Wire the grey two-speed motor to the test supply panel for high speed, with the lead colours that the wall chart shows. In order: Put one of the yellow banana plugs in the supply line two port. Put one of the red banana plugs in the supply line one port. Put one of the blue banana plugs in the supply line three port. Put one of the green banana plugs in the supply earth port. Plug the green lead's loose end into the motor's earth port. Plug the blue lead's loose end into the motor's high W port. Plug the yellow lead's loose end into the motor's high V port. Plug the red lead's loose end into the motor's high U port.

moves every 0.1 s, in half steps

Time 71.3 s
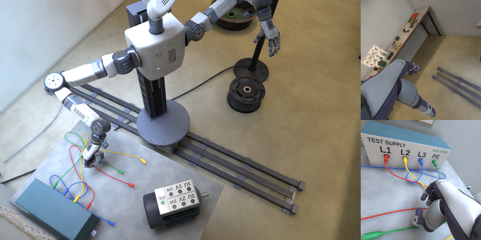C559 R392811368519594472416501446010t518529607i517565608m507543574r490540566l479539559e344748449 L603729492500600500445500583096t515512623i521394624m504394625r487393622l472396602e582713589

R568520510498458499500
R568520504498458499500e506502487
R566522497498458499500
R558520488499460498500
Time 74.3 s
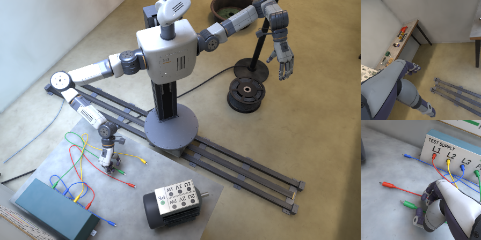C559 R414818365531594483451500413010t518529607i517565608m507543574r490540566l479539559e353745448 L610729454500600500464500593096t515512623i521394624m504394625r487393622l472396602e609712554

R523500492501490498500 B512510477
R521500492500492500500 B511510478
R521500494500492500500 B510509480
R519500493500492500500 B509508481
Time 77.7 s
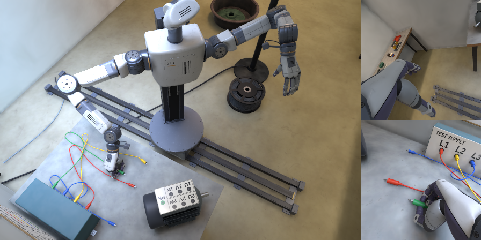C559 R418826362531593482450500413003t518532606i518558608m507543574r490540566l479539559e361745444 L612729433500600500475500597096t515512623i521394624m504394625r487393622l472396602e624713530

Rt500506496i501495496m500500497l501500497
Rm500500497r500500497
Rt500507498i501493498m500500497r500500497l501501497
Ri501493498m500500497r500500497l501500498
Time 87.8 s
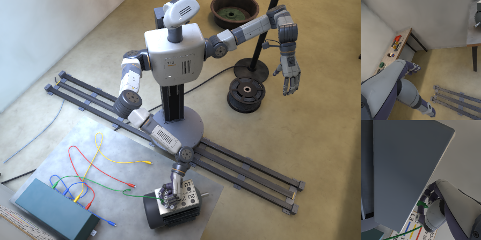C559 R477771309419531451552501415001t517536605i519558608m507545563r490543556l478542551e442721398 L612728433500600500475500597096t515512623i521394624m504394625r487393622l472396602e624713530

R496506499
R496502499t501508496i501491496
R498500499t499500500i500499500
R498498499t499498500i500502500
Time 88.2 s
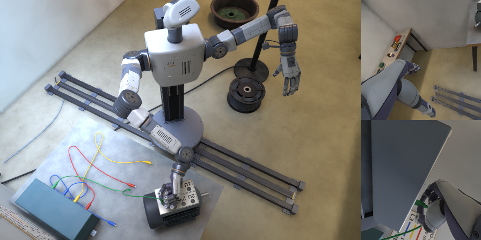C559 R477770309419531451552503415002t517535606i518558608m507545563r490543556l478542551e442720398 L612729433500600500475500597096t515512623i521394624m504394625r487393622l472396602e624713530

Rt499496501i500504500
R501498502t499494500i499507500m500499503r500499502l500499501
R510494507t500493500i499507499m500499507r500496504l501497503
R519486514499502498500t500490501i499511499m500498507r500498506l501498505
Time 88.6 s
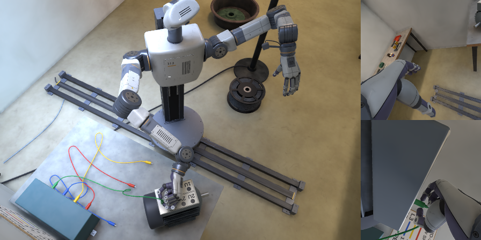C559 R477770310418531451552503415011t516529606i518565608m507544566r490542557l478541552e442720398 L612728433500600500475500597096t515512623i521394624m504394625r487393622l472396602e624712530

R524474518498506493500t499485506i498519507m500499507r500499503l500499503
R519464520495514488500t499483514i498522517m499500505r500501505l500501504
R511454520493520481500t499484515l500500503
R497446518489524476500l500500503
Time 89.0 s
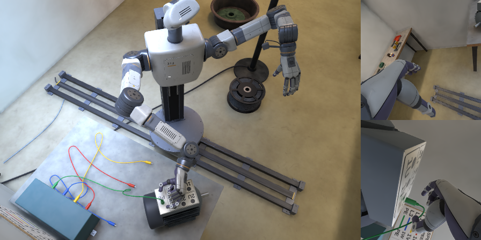C559 R481764314417536457545497411041t516510619i515589623m506544573r490541563l478540557e445717399 L612729433500600500475500597096t515512623i521394624m504394625r487393622l472396602e624712530

R483444516487526473500m500500501r500500502
R471450512488528471500l501500501
R462458507488528471500t500499500r500499501
R453470502488528471500r500499501
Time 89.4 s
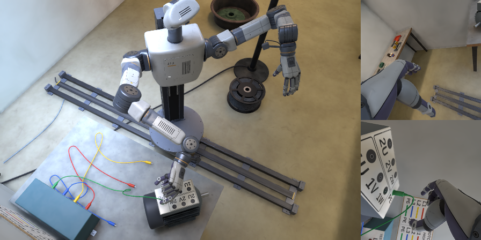C559 R476754317419548468527482405046t515506623i515589624m506544574r490541565l479540559e442713401 L612729433500600500475500597096t515512623i521394624m504394625r487393622l472396602e624712530

R444482500488528471500l500499501
R440492496488528471500
R439500494487528473500
R442510491487526473500
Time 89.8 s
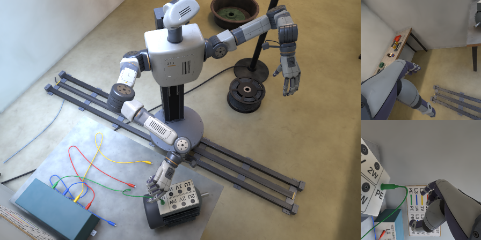C559 R466752317424561478505471404047t515505623i515589624m506544574r490540566l478539559e436713401 L612729433500600500475500597096t515512623i521394624m504394625r487393622l472396602e624713530

R443518489487526473500
R443522487490526472500
R445526487490528472500
R445530487488528471500
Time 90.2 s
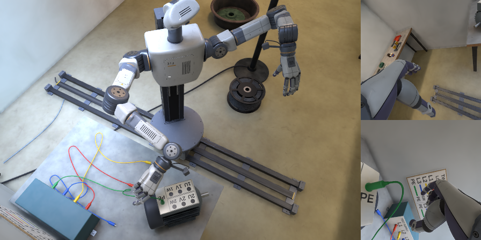C559 R455757315434573485482465408047t515505623i515589624m506544574r490540566l478539560e430716400 L612729433500600500475500597096t515512623i521394624m504394625r487393622l472396602e624713530

R450532487487526473500
R450534485487526473500
R452538485488528471500
R452540485488528471500
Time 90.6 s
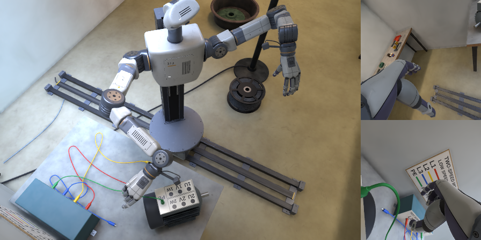C559 R446764312446584490459463417047t515505623i515589624m506544574r490540566l478539560e426720399 L612729433500600500475500597096t515512623i521394624m504394625r487393622l472396602e624713530

R455544484488528471500
R455544484488528471500
R457546485486528471500
R460546486486528471500
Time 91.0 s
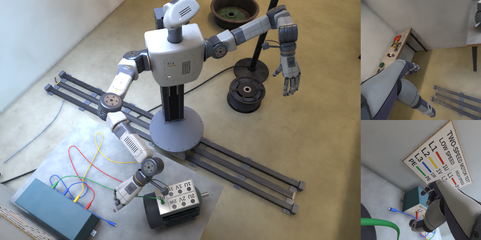C559 R438773309462592491437467430047t515505623i515589624m506544574r490540566l478539560e422726398 L612729433500600500475500597096t515512623i521394624m504394625r487393622l472396602e624713530

R462548486488528471500
R463550484488528471500
R465550485488528471500
R467552486488528471500
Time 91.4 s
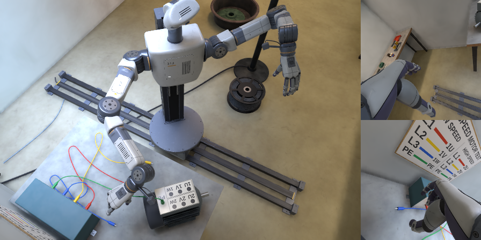C559 R431782306479597489419476446047t515505623i515589624m506544574r490540566l478539560e420732398 L612729433500600500475500597096t515512623i521394624m504394625r487393622l472396602e624713530

R469552486488528471500
R469554486486528471500
R471554487488526471500
R472556487488526471500
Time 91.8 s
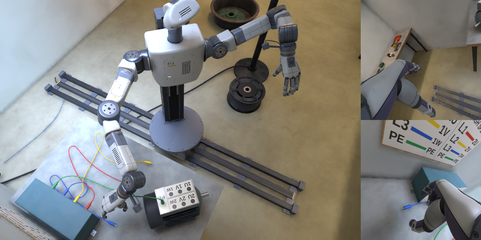C559 R426793303495598483408489464047t515505623i515589624m506544574r490540566l478539560e419738398 L612729433500600500475500597096t515512623i521394624m504394625r487393622l472396602e624713530

R475558486488528471500
R477560487486528471500
R479560487486528471500
R481556488488528471500
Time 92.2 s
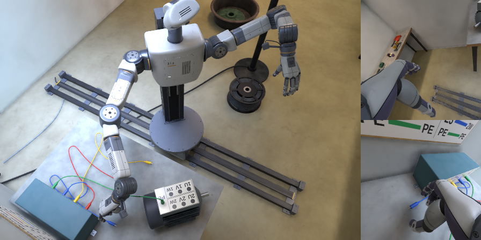C559 R422804301510596474402506482047t515505623i515589624m506544574r490540566l478539560e419745398 L612729433500600500475500597096t515512623i521394624m504394625r487393622l472396602e624712530

R483552488489526474500
R488542492491520481500
R491530495494514486500
R495516496496508493500
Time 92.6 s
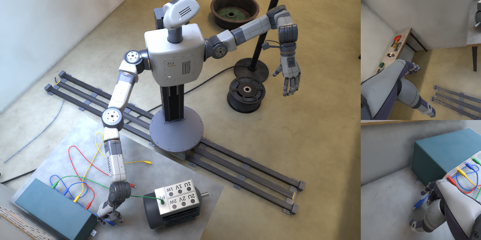C559 R419812299520592466402519495047t515505623i515589624m506544574r490540566l478539560e420751397 L612729433500600500475500597096t515512623i521394624m504394625r487393622l472396602e624712530

hold
hold
hold
R500506500500498500500
R500514500
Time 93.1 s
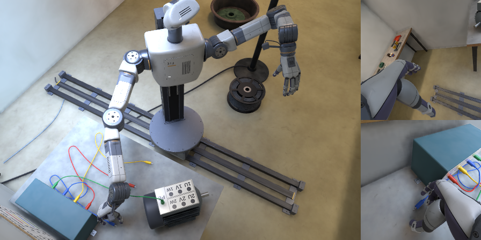C559 R419813298521591465402521496047t515505623i515589624m506544574r490540566l478539560e421751397 L612729433500600500475500597096t515512623i521394624m504394625r487393622l472396602e624712530

R499526502500498500500
R501530502500498500500
R503528505
R505518510
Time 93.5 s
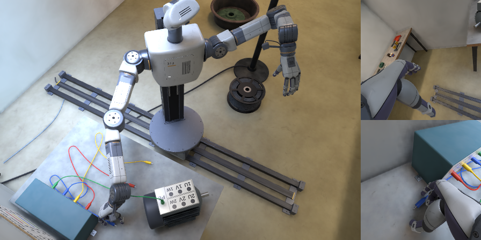C559 R419819299521591465402521495047t515505623i515589624m506544574r490540566l478539560e421754398 L612729433500600500475500597096t515512623i521394624m504394625r487393622l472396602e624712530

R508508521
R512504531
R516500536
R518500537
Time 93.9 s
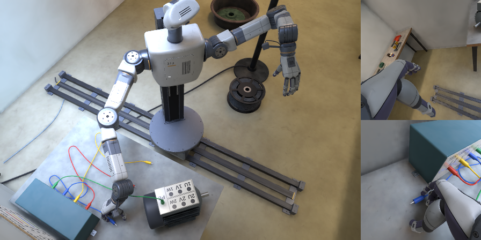C559 R421820304521591465402521495047t515505623i515589624m506544574r490540566l478539560e413753400 L612729433500600500475500597096t515512623i521394624m504394625r487393622l472396602e624713530

R517496532
R517494528
R509484517500498500500
R503476509500492500500t500501498i500497495
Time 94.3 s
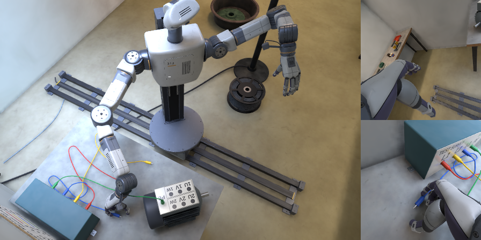C559 R425818309521591465402521495047t515505623i515589624m506544574r490540566l478539560e407751402 L612729433500600500475500597096t515512623i521394624m504394625r487393622l472396602e624713530

R497478503499482502500t501508492i501488483
R496488501497474503500t501511484
R491498501496466507500t501512486i501490489
R491502501496462507500t500510491i501491497
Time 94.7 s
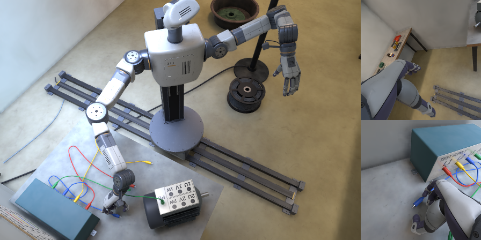C559 R424815310524591467404518479029t517516609i517576608m506544574r490540566l478539560e401749404 L612729433500600500475500597096t515512623i521394624m504394625r487393622l472396602e624713530

R491502503496460507500t500509497i501489500
R491502503496460507500i500499500
R491502503496460507500t500505499i500498499m500500499r500500499l501500499
R491504501496460507500t500499500i500497500m500500501r500500501l501500500
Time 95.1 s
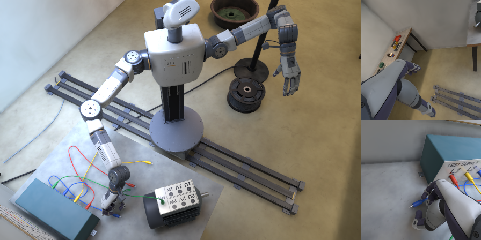C559 R422816310528592472412512454017t517525606i517570608m506544574r490540566l479539559e394748408 L612729433500600500475500597096t515512623i521394624m504394625r487393622l472396602e624713530

R489504503494460506500t500501500i500496499m501500500r500500501
R489504503494460506500t501505498i502490497m500500498r500500498l500501499
R488504505496460505500t501504500i500498500m500501500r500500499l500500501
R488504505496460505500i500501501m500500501r499500500l500500501
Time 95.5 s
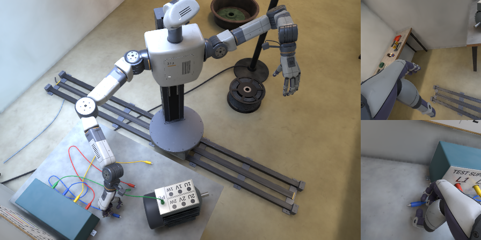C559 R420817311531592477427507432010t517528605i518562606m506544573r490540565l479539559e388748412 L612729433500600500475500597096t515512623i521394624m504394625r487393622l472396602e624713530

R486504506496460507500t500504499i500497500m500500499r500500499l500500499
R484504505494460506500t500501501i500501501m500500501r500500501l501500500
R486504506496466505500t500502499i500497499m500500499r501500500l500500499
R484506505496474505500t500498501i499503501m500500501r500500501l500500501
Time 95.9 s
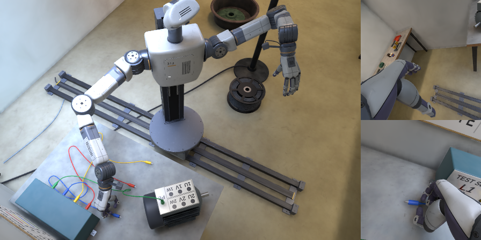C559 R417818313532593482447502415008t517530606i518563607m506544574r490540565l479539559e383748416 L612729433500600500475500597096t515512623i521394624m504394625r487393622l472396602e624713530

R488504505497482503500
R491504503499490502500
Ri500501500
hold
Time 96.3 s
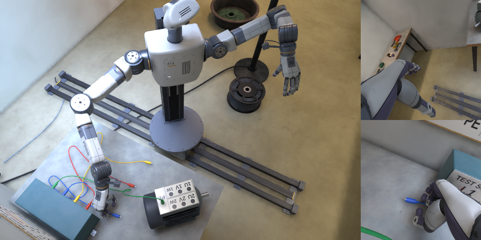C559 R416818313532593484454500411010t517529606i517565608m506544574r490540566l479539560e382749417 L612729433500600500475500597096t515512623i521394624m504394625r487393622l472396602e624713530

R500500500
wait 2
R504504493500498500500
R509508486
R516518476500496500500
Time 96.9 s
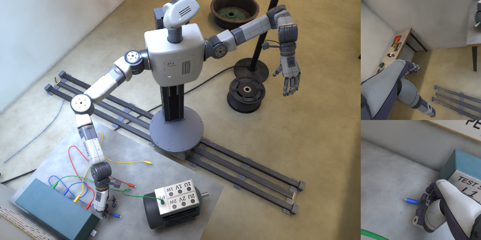C559 R416819312532593484455500411011t517529606i518565608m506544574r490540566l479539560e383749416 L612729433500600500475500597096t515512623i521394624m504394625r487393622l472396602e624712530

R517524472500496500500
R516528474500496500500
R510526482
R505526491
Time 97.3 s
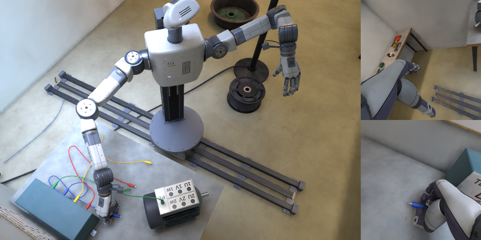C559 R419824307532593485457501410011t517529606i518565608m506544574r490540566l479539560e389752412 L612729432500600500475500597096t515512623i521394624m504394625r487393622l472396602e624712530

R501522496
R500514500
hold
hold
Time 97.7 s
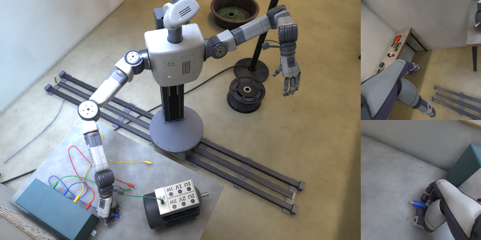C559 R419826307532593485457500410010t518529606i518565607m506544574r490540566l479539560e390754411 L612729433500600500475500597096t515512623i521394624m504394625r487393622l472396602e624712530

hold
Rt500504500i501495500
hold
hold
Rt500503500i500495500
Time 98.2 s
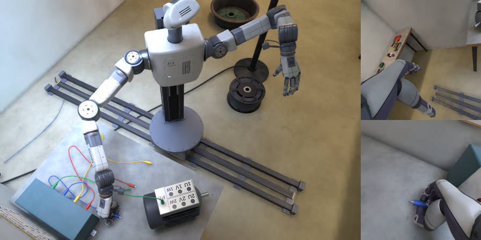C559 R419826307532593485457500410005t518532606i519561607m506544574r490540566l479539560e390754411 L612729433500600500475500597096t515512623i521394624m504394625r487393622l472396602e624713530

hold
Rt499497500i499500500
Rt500500499i500499499l500500499
Rt500504498i501496498m500500497r500500497l500500497
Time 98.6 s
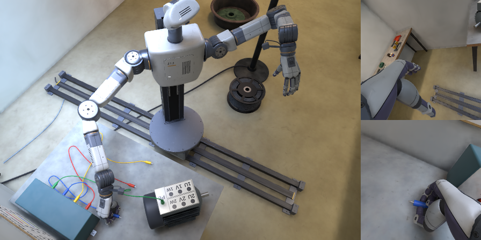C559 R419826307532593485457500410005t518532606i518559607m506544574r490540566l478539560e390754411 L612729433500600500475500597096t515512623i521394624m504394625r487393622l472396602e624713530

Rt500507497i501494497l501500497
Rm500500497r500500497
Rt500507498i501493498m500500497r500500497l501501498
Ri501493498m500500497l501501498
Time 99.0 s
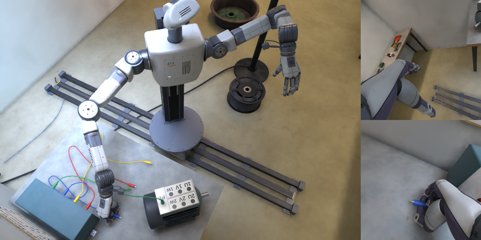C559 R419827307532593485457500410002t518534605i519558607m507544570r490540562l479539556e390754411 L612729433500600500475500597096t515512623i521394624m504394625r487393622l472396602e624712530

Rm500500497r500500497l500500498
Ri501493497m500500497r500500497l500500498
hold
Rt501508496i502492496m500500497r500501498l500501498
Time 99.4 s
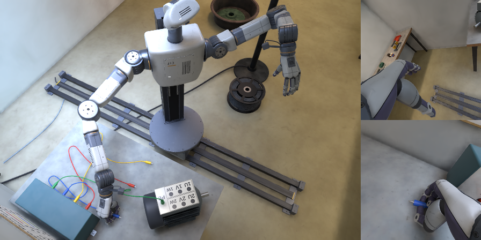C559 R419826307532593485457500410002t518534606i518558607m507544567r490540559l479540554e390754411 L612729433500600500475500597096t515512623i521394624m504394625r487393622l472396602e624712530

R500498500t502514492i503487492l500501498
R501490498500498500500t502515491i503485491m500501498r500501498
R505474497499498504500t502515492i503486492m500501498r500501498l500501498
R513456498498496508500t501510496i502490496m500501498
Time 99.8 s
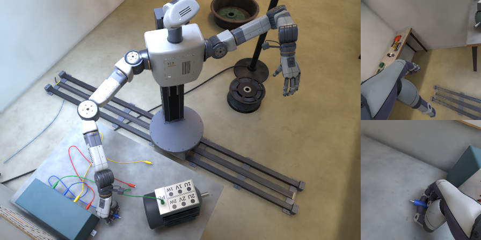C559 R419825307532594485458500409001t518534605i519557607m507544564r490541557l478541552e389753411 L612729432500600500475500597096t515512623i521394624m504394625r487393622l472396602e624713530

R525440499497492516500t500507497i501493497r499501499
R535430500497490524500r499502499
R547424498496486532500
R553422497497484537500
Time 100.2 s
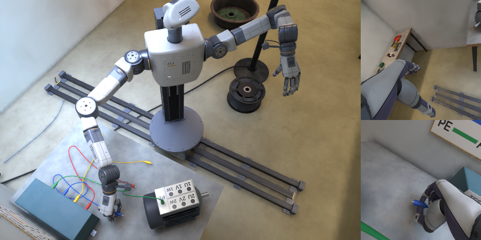C559 R425812307519597485464492407002t518534606i518557608m507545563r490543556l478542551e390747410 L612729433500600500475500597096t515512623i521394624m504394625r487393622l472396602e624712530

R557418499497484539500
R556416500496484541500
R554418500497484539500
R555416498496482541500
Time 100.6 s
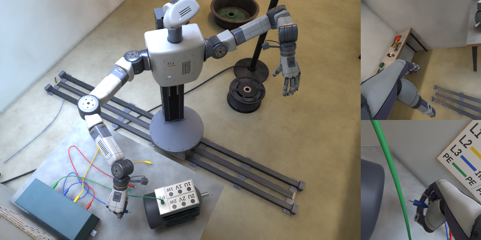C559 R435796307495598483478482404002t518534606i518557608m507545563r490543556l478542551e396739406 L612729433500600500475500597096t515512623i521394624m504394625r487393622l472396602e624712530

R553418497496482541500
R554418500496482541500e547450483
R554420500497484539500
R554420500497484539500
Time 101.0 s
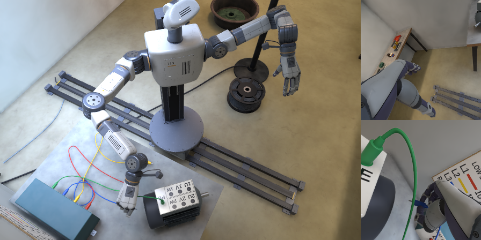C559 R444780306471593478495476403002t518534606i518557608m507545563r490543556l478542551e405730403 L612729433500600500475500597096t515512623i521394624m504394625r487393622l472396602e624712530

R556422500497484539500
R556424500497482539500
R559426499496482541500
R561428500496484541500
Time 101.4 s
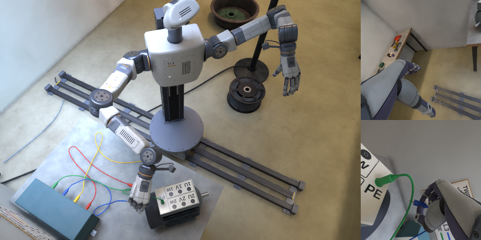C559 R454765306451582472513475404002t518534606i518557608m507545563r490543556l478542551e415722401 L612729433500600500475500597096t515512623i521394624m504394625r487393622l472396602e624712530

R567432500495484538500
R569438500495484538500
R575452500495484538500
R582466500496484541500
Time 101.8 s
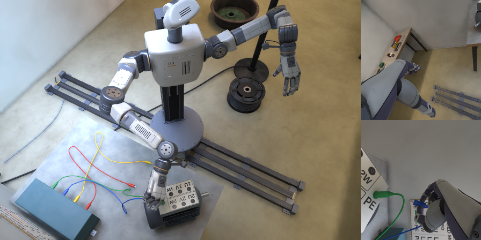C559 R467752305435566463529477407002t518534606i518557608m507545563r490543556l478542551e428716400 L612729433500600500475500597096t515512623i521394624m504394625r487393622l472396602e624712530

R586490499496482541500
R584512499497482539500
R575534500495484536500
R561540500495486530500
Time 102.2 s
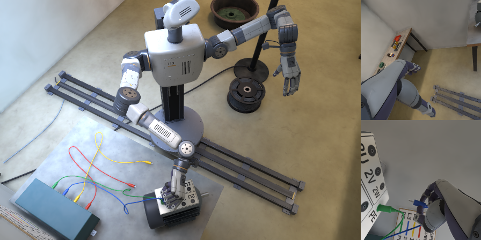C559 R483752305425546454545485412002t518534606i518557608m507545563r490543556l478542551e444717399 L612729433500600500475500597096t515512623i521394624m504394625r487393622l472396602e624712530

R540536500497490522500
R523526499498494514500
R511514499
R504506501499498502500
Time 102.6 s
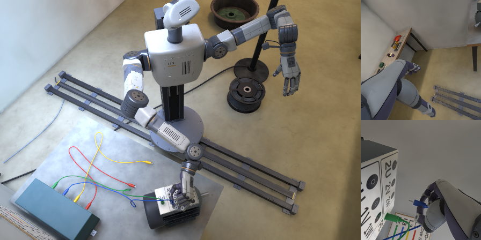C559 R488757305422537449550488414002t518534606i518557608m507545563r490543556l478542551e450721399 L612729433500600500475500597096t515512623i521394624m504394625r487393622l472396602e624712530

hold
hold
hold
hold
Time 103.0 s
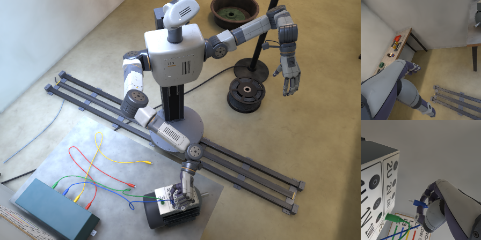C559 R488758305422537449551489415002t518534606i518557608m507545563r490543556l478542551e450721399 L612729433500600500475500597096t515512623i521394624m504394625r487393622l472396602e624713530

hold
hold
hold
hold
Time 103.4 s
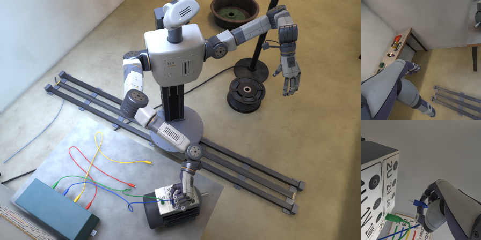C559 R488758305422537449551489415002t518534606i518557608m507545563r490543556l478542551e449721399 L612729433500600500475500597096t515512623i521394624m504394625r487393622l472396602e624713530

hold
hold
hold
hold
